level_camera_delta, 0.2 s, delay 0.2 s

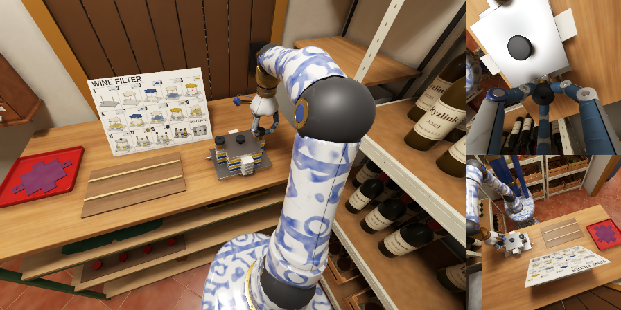R 103 454 532, 0 100 -1, 60 0 80, 27, tips 0 -22 145, 20 10 145, -18 12 146. Base. Camera 594, 0 74 67, 100 0 0

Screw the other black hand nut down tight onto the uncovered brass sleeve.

R500500500500507500486t500525486i467485477m527474477 B500500500
